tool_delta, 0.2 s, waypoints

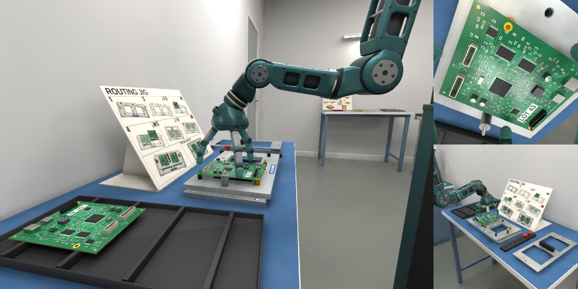R 32 174 588, -1 100 0, 95 1 -31, 148, tips 0 -87 151, 76 44 151, -76 44 151. Base. Camera 232, 0 21 98, 100 2 0

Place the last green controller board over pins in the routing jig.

R500500473500500500500t500501500i501500500m500500500 B500500500
